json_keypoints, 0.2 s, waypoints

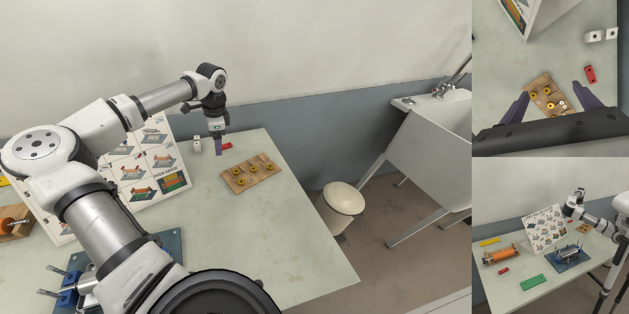R 740 -89 154, 0 1 -100, 100 -6 0, 84. Base. Head -15 45. Camera 248 -22 580, 68 -19 -71, -27 -96 0
{"arm": {"points": [739.9, -89.3, 274.0, 688.1, -85.4, 153.9, 792.1, -91.9, 154.1]}, "base": [0.0, 0.0, 0.000], "head": [-0.268, 0.788]}

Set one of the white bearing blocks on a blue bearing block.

{"arm": {"points": [767.1, -77.1, 264.0, 715.4, -72.7, 143.9, 819.3, -80.1, 144.1]}, "base": [0.1, -0.2, 0.000]}
